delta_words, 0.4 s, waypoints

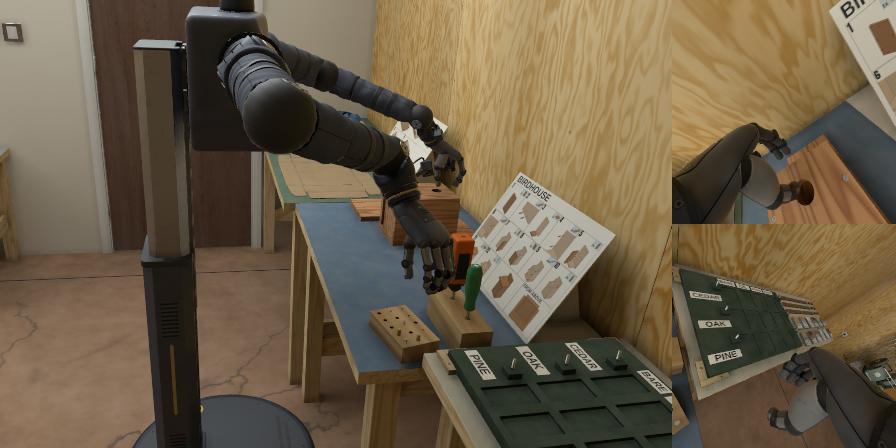R 180 473 896, -6 100 -7, 72 -1 -69, 45, tips 15 17 124, 21 77 125, 5 77 125, -12 78 122, -27 80 109. L 371 551 1677, 0 100 0, -97 0 -23, 40, tips 15 -20 124, 24 -74 125, 7 -75 126, -10 -40 66, -22 -39 59. Base. Camera 723, 2 39 92, 100 -6 0

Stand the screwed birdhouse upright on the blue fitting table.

R right 0 open 1t500500500i500500500m500500500r500500500l500500500 L down 31 near 2 open 1t500500500i500500500m500500500r500500500l500500500 B500500500
